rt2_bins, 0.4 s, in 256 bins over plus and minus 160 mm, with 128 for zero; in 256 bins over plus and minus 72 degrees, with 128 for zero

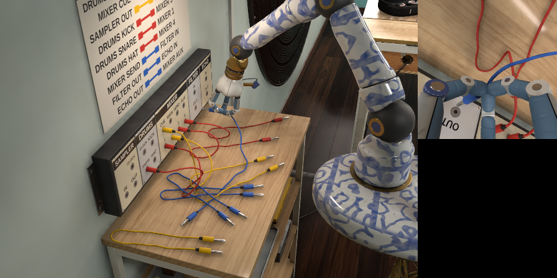R 582 -171 99, 28 1 -96, -15 99 -4, 0, tips 0 -8 134, 7 5 134, -6 5 134. Base. Camera 90 1079 896, 33 -76 -56, -93 -37 -5

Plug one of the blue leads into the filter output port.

0 144 129 127 126 126 135 255 128 128 128 128 128 128 128 128 128 128 128 128
